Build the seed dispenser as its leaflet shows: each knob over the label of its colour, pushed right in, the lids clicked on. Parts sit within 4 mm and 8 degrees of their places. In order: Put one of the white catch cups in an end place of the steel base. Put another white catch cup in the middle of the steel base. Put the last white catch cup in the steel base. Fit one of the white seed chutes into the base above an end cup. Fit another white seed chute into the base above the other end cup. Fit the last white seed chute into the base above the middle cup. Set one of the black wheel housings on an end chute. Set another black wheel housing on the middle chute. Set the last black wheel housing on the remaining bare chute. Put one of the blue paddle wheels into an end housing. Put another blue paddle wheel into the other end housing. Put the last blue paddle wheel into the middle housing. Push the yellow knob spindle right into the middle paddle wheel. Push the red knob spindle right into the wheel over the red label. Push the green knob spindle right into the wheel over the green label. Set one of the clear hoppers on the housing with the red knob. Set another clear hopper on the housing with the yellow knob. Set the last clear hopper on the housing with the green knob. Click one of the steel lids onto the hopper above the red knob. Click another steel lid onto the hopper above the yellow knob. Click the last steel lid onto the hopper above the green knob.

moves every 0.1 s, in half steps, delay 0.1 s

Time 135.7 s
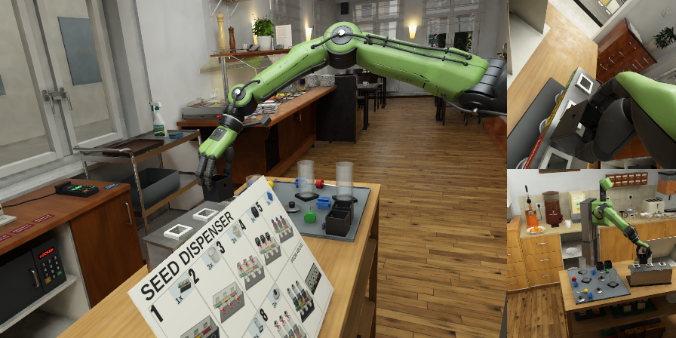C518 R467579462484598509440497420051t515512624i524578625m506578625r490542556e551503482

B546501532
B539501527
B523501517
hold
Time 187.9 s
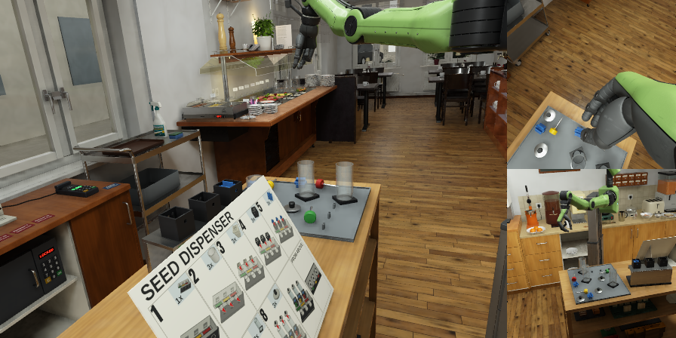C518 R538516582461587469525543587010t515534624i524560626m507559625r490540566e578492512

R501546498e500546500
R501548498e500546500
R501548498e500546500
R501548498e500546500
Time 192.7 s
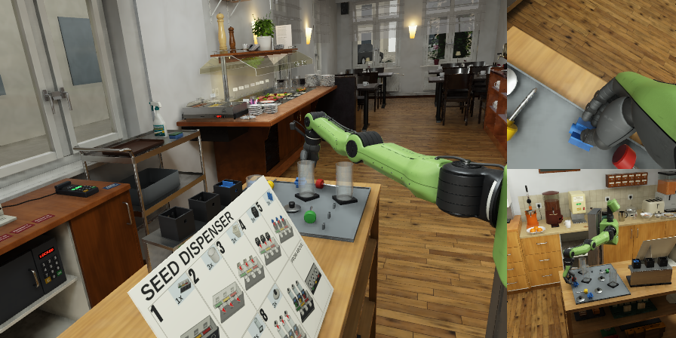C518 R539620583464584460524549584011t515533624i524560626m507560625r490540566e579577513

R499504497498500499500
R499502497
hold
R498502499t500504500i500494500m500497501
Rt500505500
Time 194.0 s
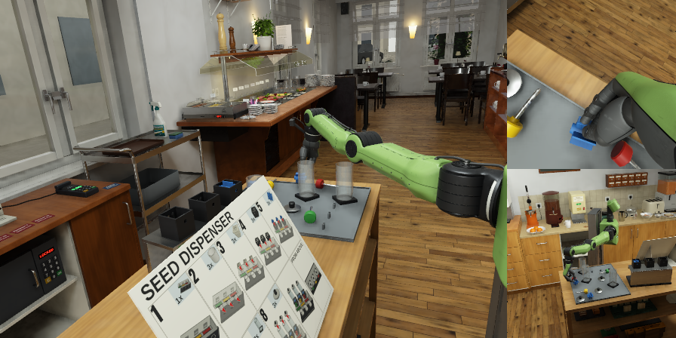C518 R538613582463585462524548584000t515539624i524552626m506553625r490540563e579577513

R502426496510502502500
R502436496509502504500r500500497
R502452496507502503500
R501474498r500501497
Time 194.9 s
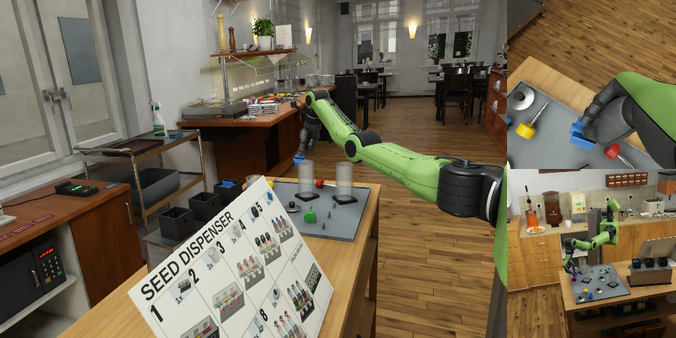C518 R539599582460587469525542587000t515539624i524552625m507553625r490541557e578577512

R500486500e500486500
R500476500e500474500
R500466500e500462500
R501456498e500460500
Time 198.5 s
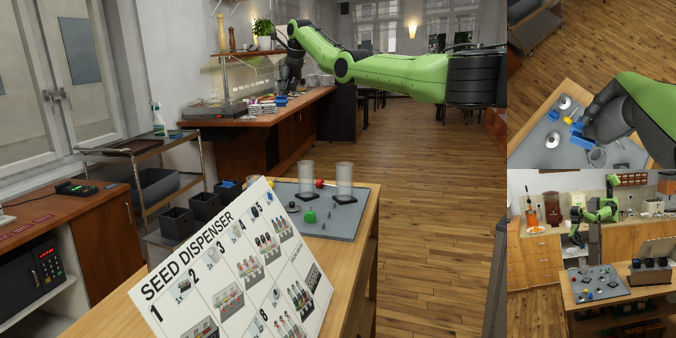C518 R519539568464586465514542589000t516540624i524553626m507554625r490543556e567517503

R501498498 B500500576
R501498498 B500500577
B501500575
B501500570
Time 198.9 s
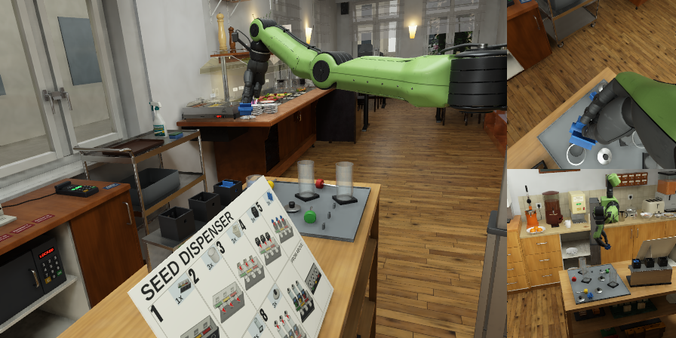C518 R488539536473587458495542590000t516540624i524553626m507554625r490543556e548517483

B500500562
B500500552
R505500504 B500500539
R505500504 B501500525
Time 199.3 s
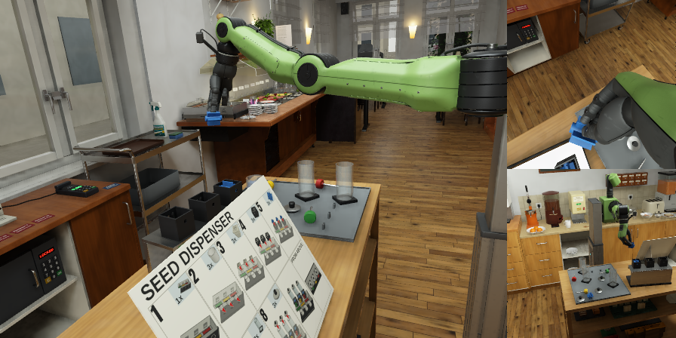C518 R466539501482587454477542588000t516540624i524553626m507554625r490543556e535517460

hold
R505498504
hold
hold
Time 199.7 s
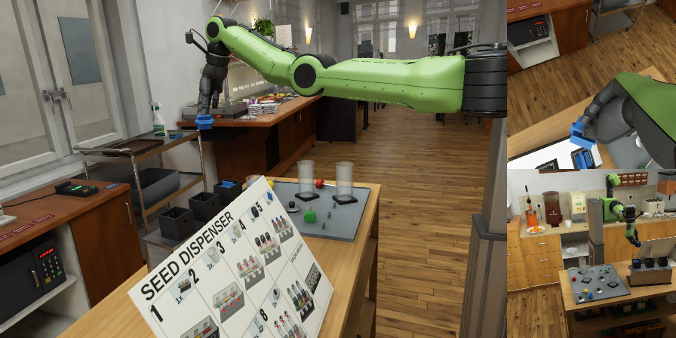C518 R464539496483587453474542587000t516540624i524553626m507554625r490543556e534517458

hold
R499500497
hold
hold
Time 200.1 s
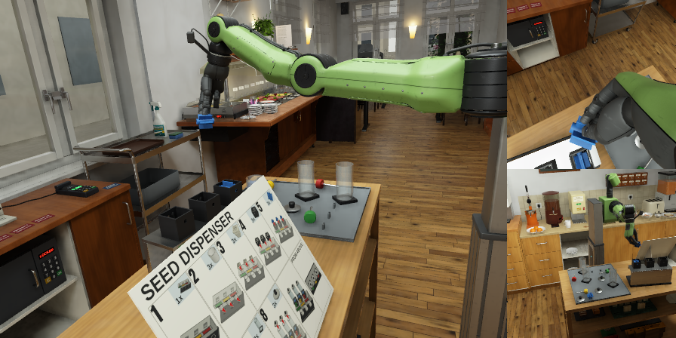C518 R464539497483587453475542587000t516540624i524553626m507554625r490543556e535517459

Rt502514495i498493498m499493497
hold
hold
R492508479499508493500
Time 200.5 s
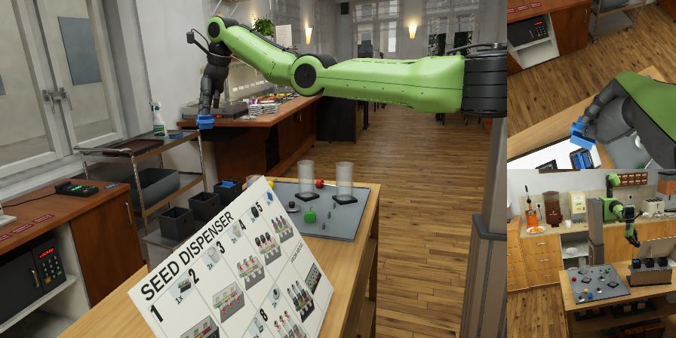C518 R464539497483586453475542587000t516540624i524553626m507554625r490543556e535517459

R483518455496518485500
R472528428498528479500
R468536411503536475500
R468540402509540476500
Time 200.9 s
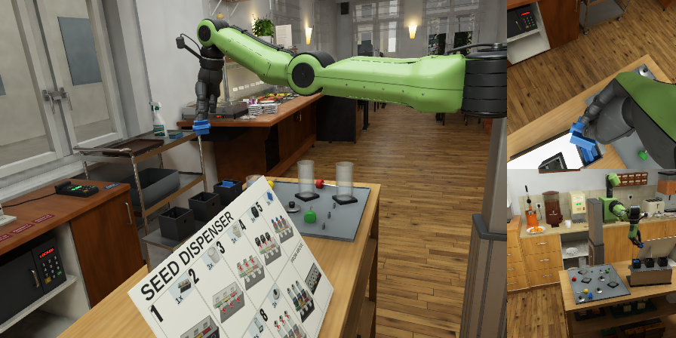C518 R461543489485587453488545588000t516540624i524553626m506554625r490543556e532516454

R473542402514540478500
R474546398521542483500
R477552397526544486500
R481556397530542492500
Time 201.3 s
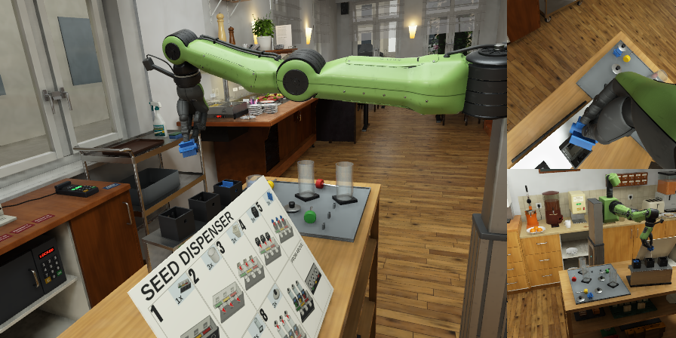C518 R455552469487593466522536591000t516540624i524553626m506554625r490543556e524516439

R487558399530540496500
R490556407529536504500
R493552415527530508500
R496542432522524510500
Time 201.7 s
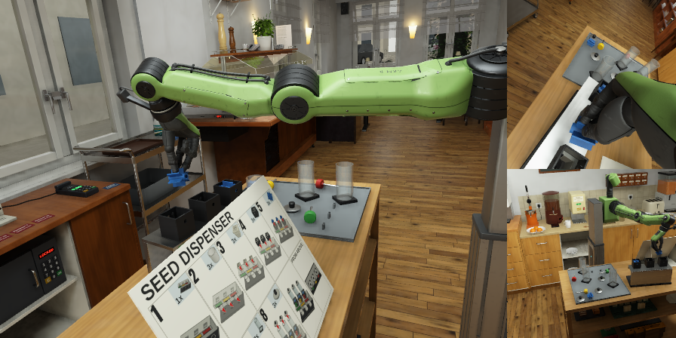C518 R451564449484598491548515586000t516540624i524553626m506554625r490543556e520524423

R499532449514518508500
R501516474506510505500
R502504492t501513494m499493496
hold
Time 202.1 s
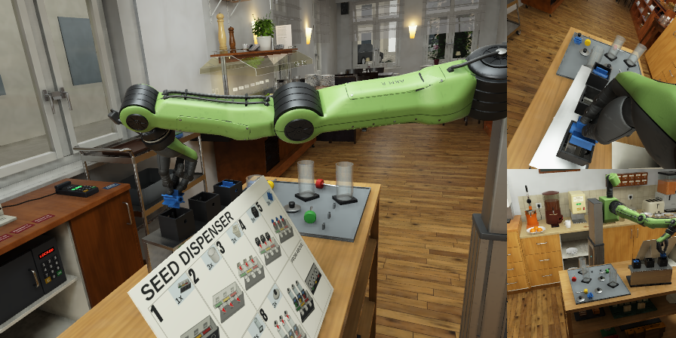C518 R450572438478597505559509580000t516540624i524553626m506554625r490543556e519531416

hold
hold
hold
R500510496509498500500
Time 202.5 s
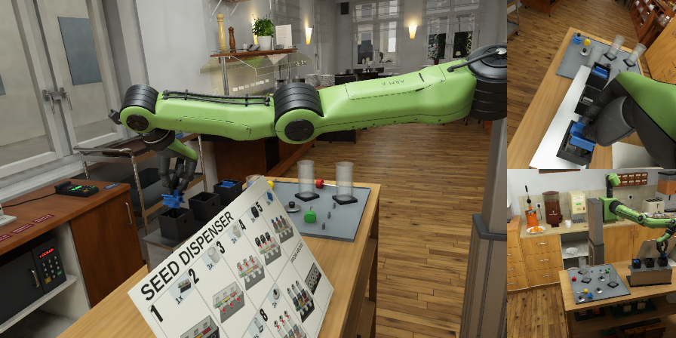C518 R450571438478597505559509580000t515540624i524553626m506553625r490543556e519531416

R501520494518496499500
R500526491520496500500
R501522494517498501500
R502514496
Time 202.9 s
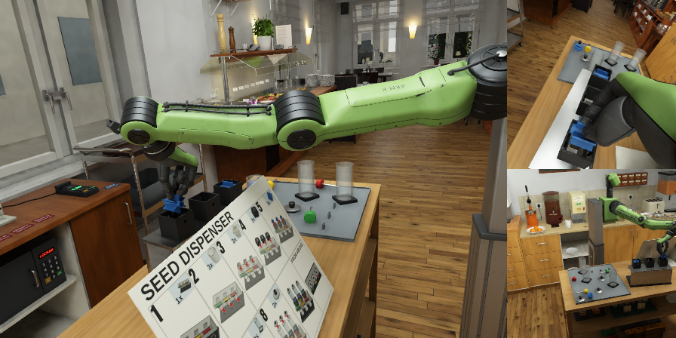C518 R450575438478597514557501582000t515540624i524553626m506553625r490543556e519535415

hold
R502498501500500500500
hold
R501500498
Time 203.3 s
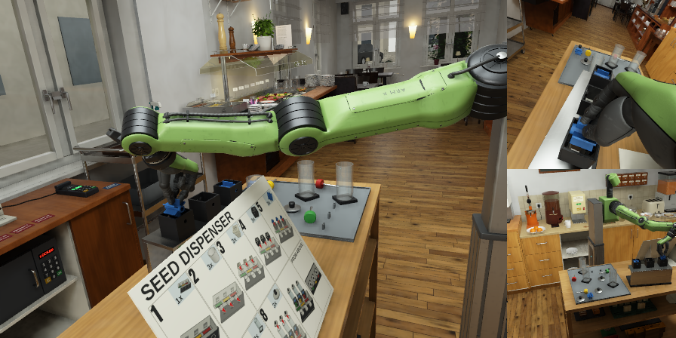C518 R450577437478596518557498582000t515540624i524553626m506553625r490543556e520537414

R500502500
R500506500
R502508501503500499500
R503510499
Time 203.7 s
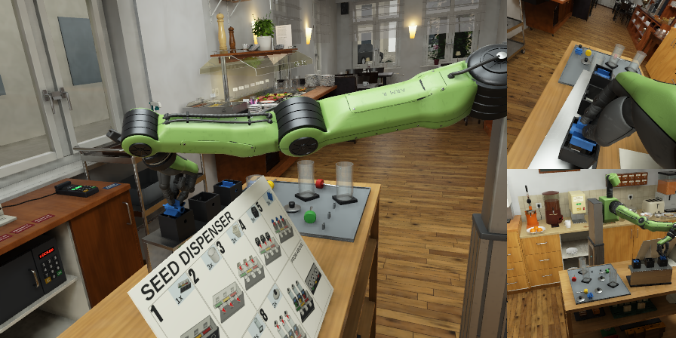C518 R450577437478596518557498582000t515540624i524553626m506553625r490543556e520537414

R501512498
R501514498
R500516500
R500516500
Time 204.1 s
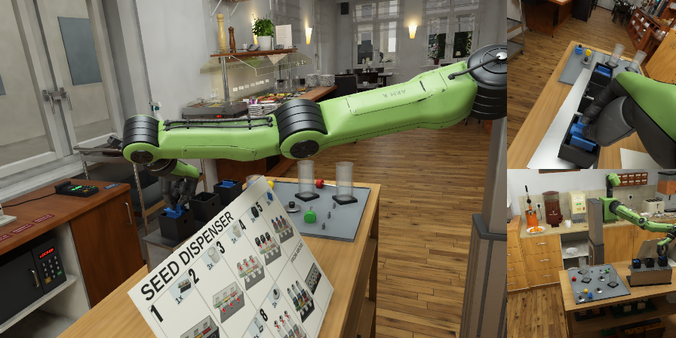C518 R450581437478596519557496582000t515540624i524553626m506553625r490543556e520538413

R500516500
R500514500
hold
Ri498493497m500495498
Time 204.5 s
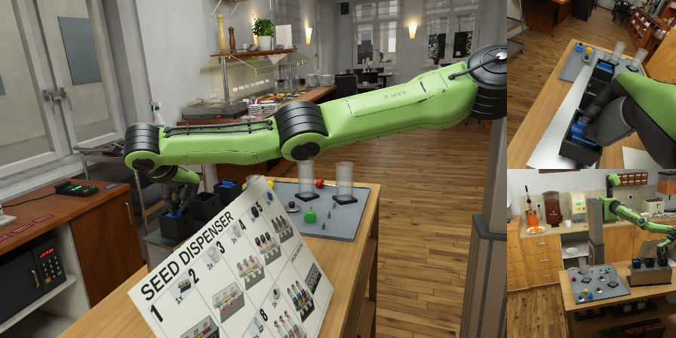C518 R450584437478596519557497582000t515540624i524553626m506553625r490543556e520539413

hold
hold
R501500498t500507498i499496499m500497498
Rt500499500i501500500m500499500
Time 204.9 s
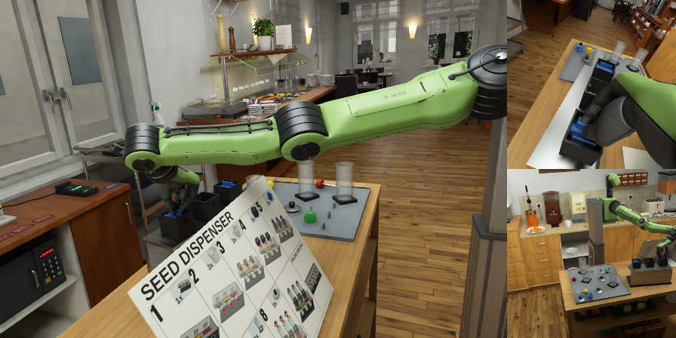C518 R450584437478596519557497582000t515540624i524553626m506553625r490543556e520539413

Rt500498500i500501500m500501500
Rt500497500i500503500m499503500
Rt500497500i500504500m500504500
Ri500503500m500503500
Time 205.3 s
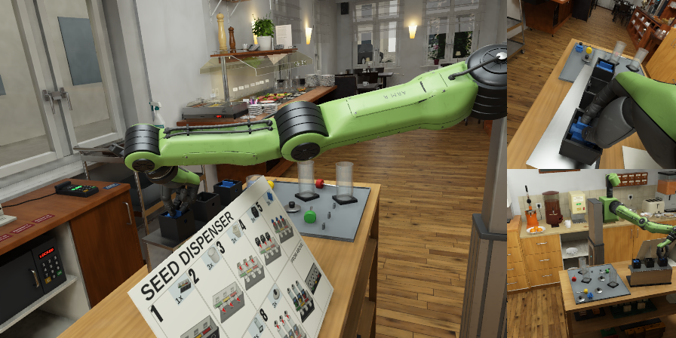C518 R450584437478596519557497582005t515536624i524555626m506556625r490543556e520539413

Rt500499500i500505500m500503500r500498504
Rr500499505
R500492500r500499505
R500480500r500499503
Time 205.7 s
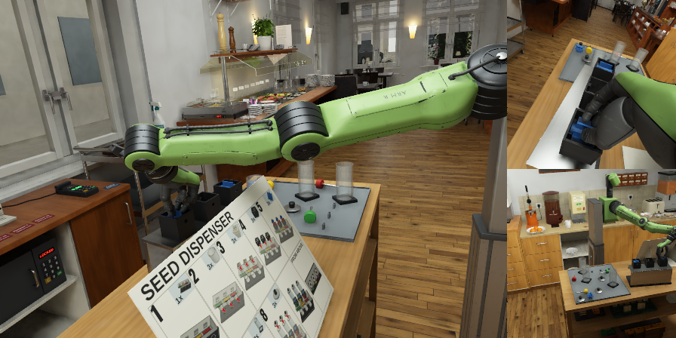C518 R450584437478596519557496582009t515535624i524560626m506559625r490542560e520539413

R499466502497500501500i500500499r500499503
R499456502492498498500t500499500r500499503
R499450506484498497500r500500503
R496448514477496498500
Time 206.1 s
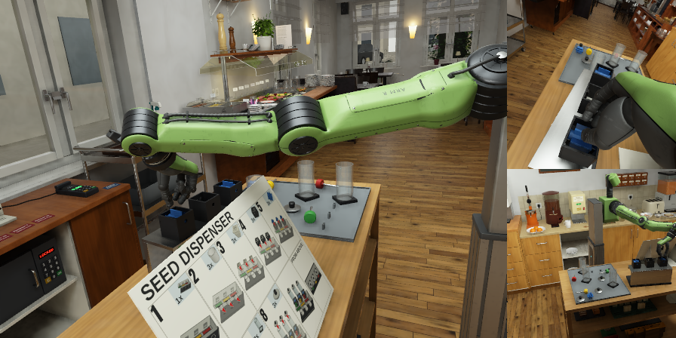C518 R450575437479597513556501583010t515534624i524560625m506559625r490540564e519535415

R491440529472494503500i500499500
R485428546470490508500r500500501
R486416564467488514500
R489410576468486518500
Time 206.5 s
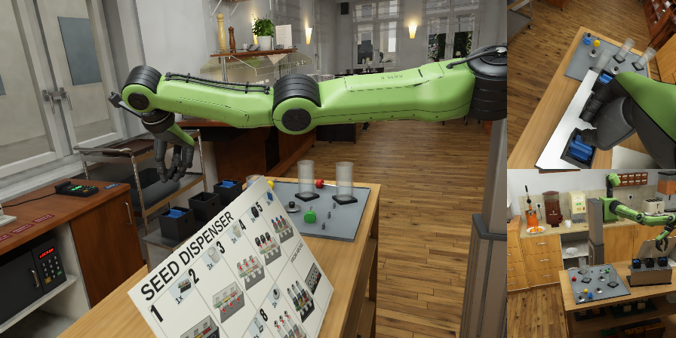C518 R447561445474596491550521584010t515534624i524559625m506559625r490541566e520524423

R492414580469484523500
R493424574473486525500
R495438564478488525500
R497452549484490521500
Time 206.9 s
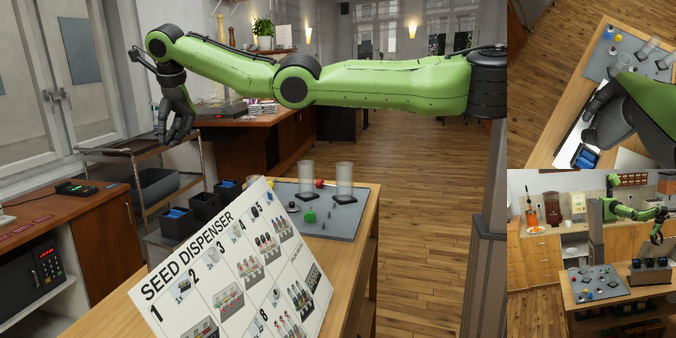C518 R445544460460587469536545582010t515534624i524559625m506559625r490541566e523517435

R498470532492494514500
R499484513
hold
R499500497500500500500
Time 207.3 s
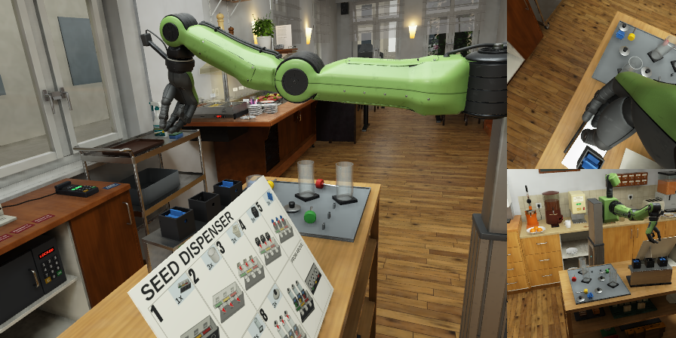C518 R445540464456583465530551581010t515534624i524559625m506559625r490541566e524516438

hold
hold
B498500500
B492500500
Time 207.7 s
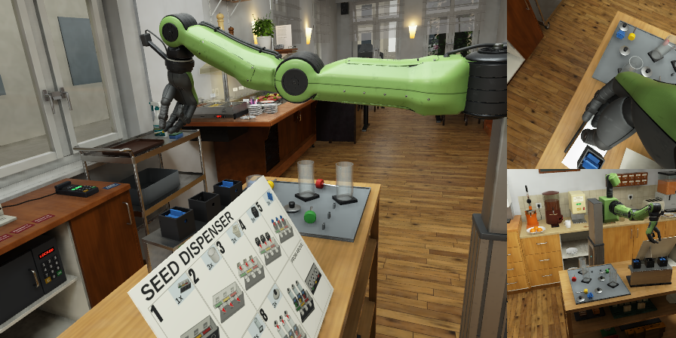C518 R445540464456583465530551581010t515534624i524559625m506559625r490541566e524516439

B483500499
B474500498
B465500497
B457500497
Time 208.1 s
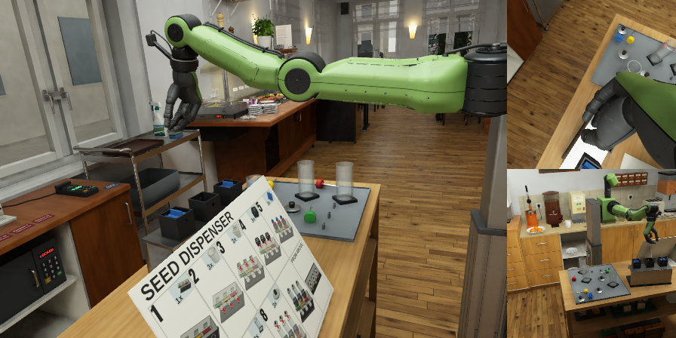C518 R448540473456583465530551581010t515534624i524559625m506559625r490541566e528516448

B449500496
B443500496
B438500496
B434500496
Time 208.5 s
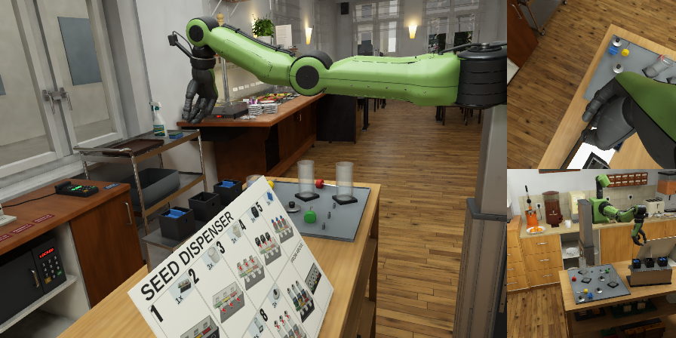C518 R456540493456583465531551580010t515534624i524559625m506559625r490541566e534516464

B430501496
B427501496
B427500498
B427500499
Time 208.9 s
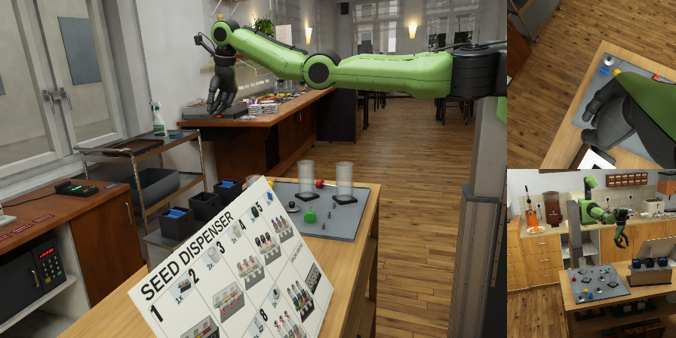C518 R468540523455583466532551580010t515534624i524559625m506559625r490541566e545516492

B429500498
B432500496
B435500497
B440500497
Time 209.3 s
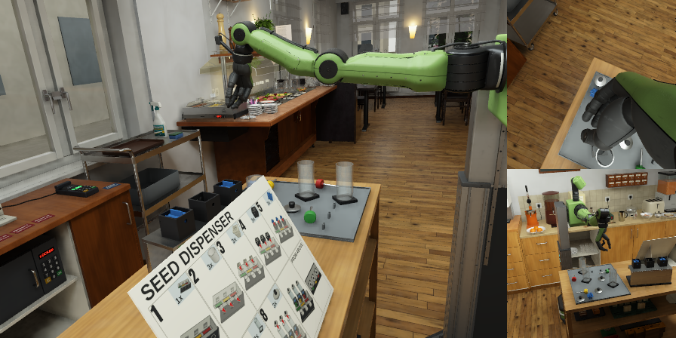C518 R480540551455582466532551580010t515534624i524559625m506559625r490541566e557516520

B445500497
B453500497
B460500498
B469500498
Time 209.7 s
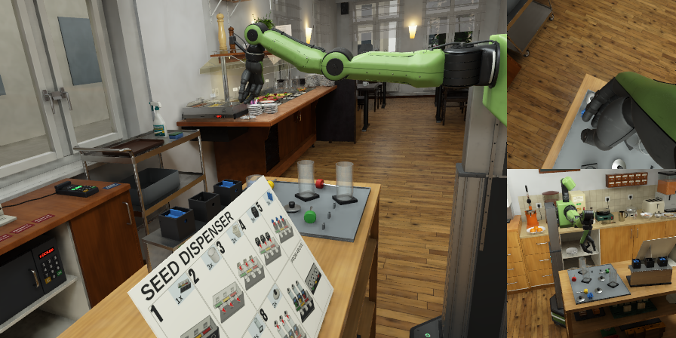C518 R489540574455582466533551579010t515534624i524559625m506559625r490541566e566516543

B477500499
B487500499
hold
hold
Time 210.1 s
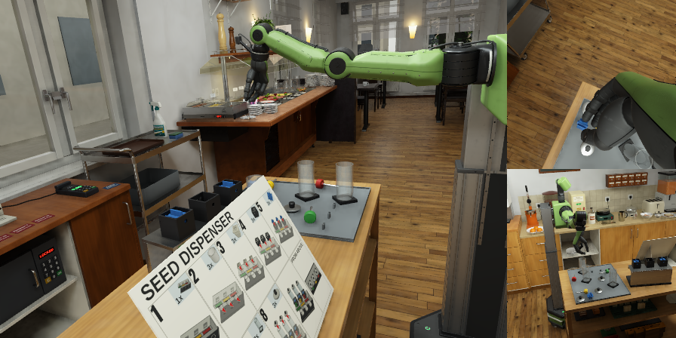C518 R493540582455582466533551579010t515534624i524559625m506559625r490541566e570516553

hold
hold
hold
hold
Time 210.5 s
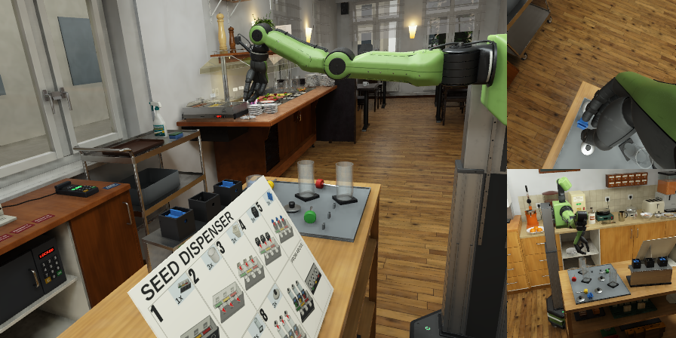C518 R492540581455583466533551579010t515534624i524559625m506559625r490541566e570516553

R500502500
R499510497e500510500
R501522498e500522500
R503532499e500536500
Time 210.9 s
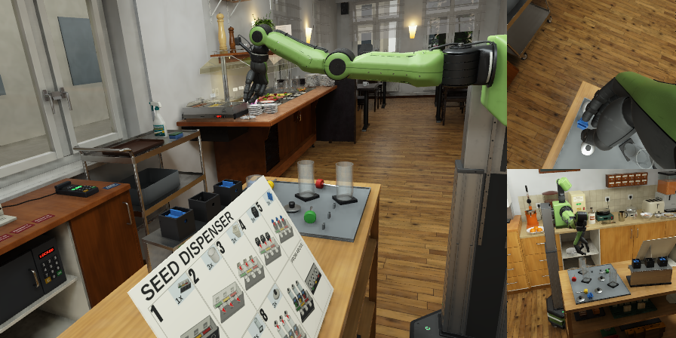C518 R492542581455583466533551579010t515534624i524559625m506559625r490541566e570517553

R502540501e500542500
R500546500e500544500
R502554501e500544500
R502554501e500546500
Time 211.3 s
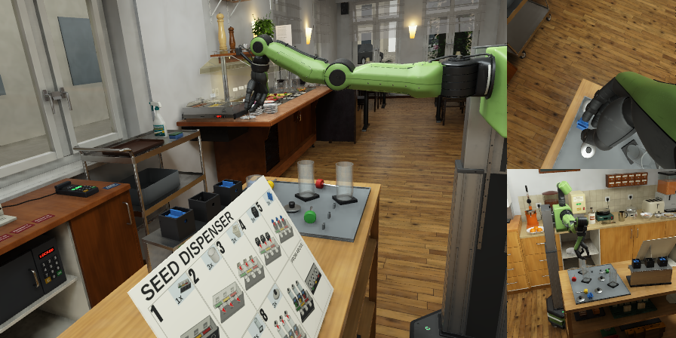C518 R492552581455583466534551579010t515534624i524559625m506559625r490541566e570527553

R502550501e500546500
R503546499e500546500
R503548499e500546500
R503548499e500546500
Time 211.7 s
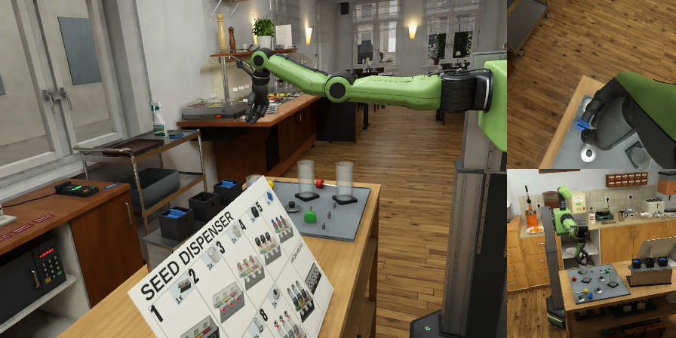C518 R492563581455583466534551579010t515534624i524559625m506559625r490541566e570537553

R503548499e500546500
R503546499e500546500
R503546499e500546500
R503546499e500546500
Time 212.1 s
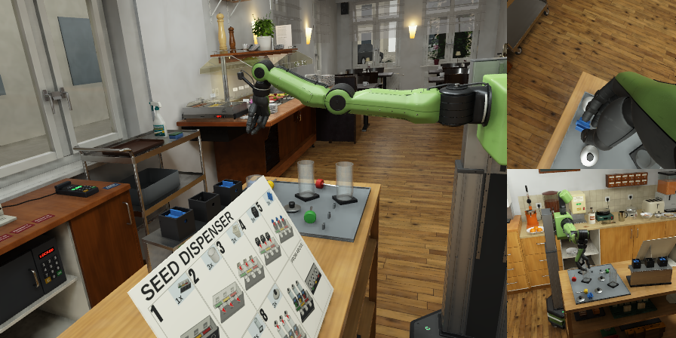C518 R492572581455583466534551579010t515534624i524559625m506559625r490541566e570545553

R503548499e500546500
R503546499e500546500
R503546499e500546500
R503546499e500546500
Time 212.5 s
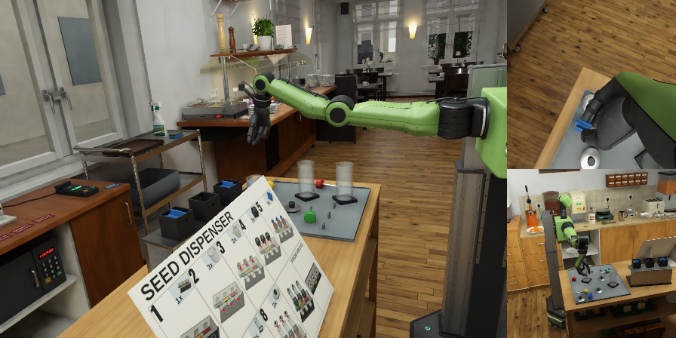C518 R492581581455583466534551579010t515534624i524559625m506559625r490541566e570555553

R503548499e500546500
R503548499e500546500
R501548498e500546500
R501544498e500546500
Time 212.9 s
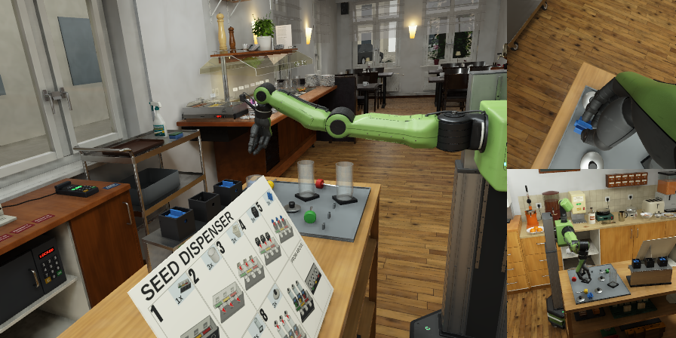C518 R492591581455583466534551579010t515534624i524559625m506559625r490541566e570565553

R503538499e500546500
R503526499e500536500
R502516501e500522500
hold
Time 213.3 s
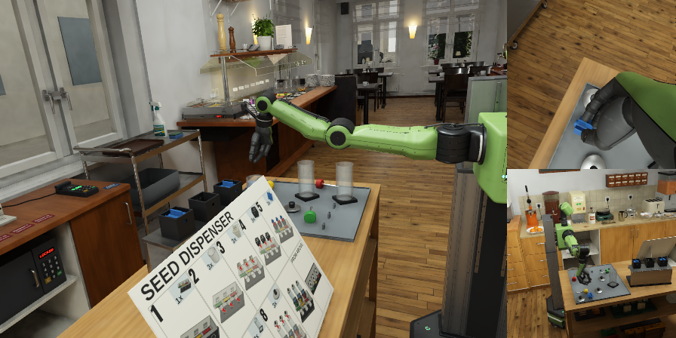C518 R492599581455583466533551579010t515534624i524559625m506559625r490541566e570574553

hold
R500504500i500501500m500501500
R498520504499500497500
R498540508498500495500
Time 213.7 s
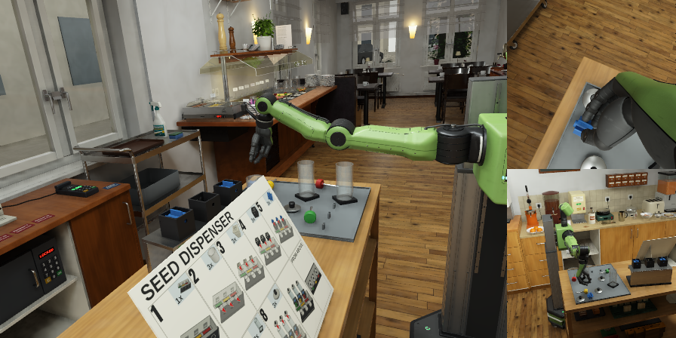C518 R492600582455583466534551579011t515534624i524560625m506560625r490541566e570575553

R499556511497500492500
R501564512497500492500
R503558508497500492500
R505546504499498493500
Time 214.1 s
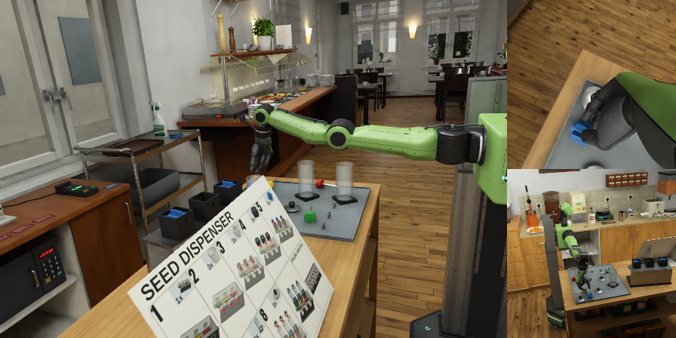C518 R493613584460584464537551578011t515534624i524560625m506560625r490541566e570575553

R502532501
R501524498499500497500
R498518495
R497516492
